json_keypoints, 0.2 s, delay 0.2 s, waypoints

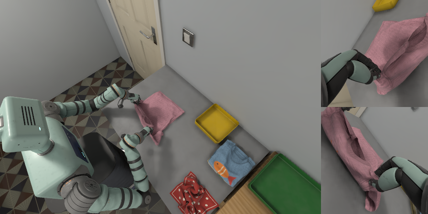R 431 -110 75, 16 1 -99, 97 19 16, 0, tips 11 38 102, 14 48 105, 3 45 104. L 493 107 102, -8 3 -100, -95 28 9, 0, tips 11 -37 103, 17 -44 105, 3 -45 104. Base. Camera 371 -455 983, 22 43 -88, 77 -63 -11
{"right": {"points": [411.1, -111.1, 193.7, 420.9, -111.6, 73.7, 440.2, -107.8, 76.9], "thumb": [11.3, 37.8, 101.8], "index": [14.2, 48.3, 105.1], "middle": [2.9, 44.8, 103.5]}, "left": {"points": [502.8, 103.4, 221.1, 483.2, 109.4, 102.5, 502.3, 103.7, 100.7], "thumb": [10.7, -37.5, 102.7], "index": [17.1, -44.4, 104.9], "middle": [2.9, -44.9, 104.1]}, "base": [0.0, 0.0, 0.000]}

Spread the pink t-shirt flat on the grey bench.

{"right": {"points": [434.1, -110.2, 225.1, 441.8, -110.9, 104.9, 461.1, -106.7, 107.8], "thumb": [16.2, 57.6, 91.4], "index": [16.9, 30.0, 97.0], "middle": [4.4, 39.4, 101.1]}, "left": {"points": [490.2, 115.8, 244.6, 472.5, 121.6, 125.6, 491.8, 116.0, 124.2], "thumb": [15.9, -59.3, 91.4], "index": [16.4, -27.6, 96.6], "middle": [3.8, -37.1, 100.2]}, "base": [0.0, -0.3, 0.000]}
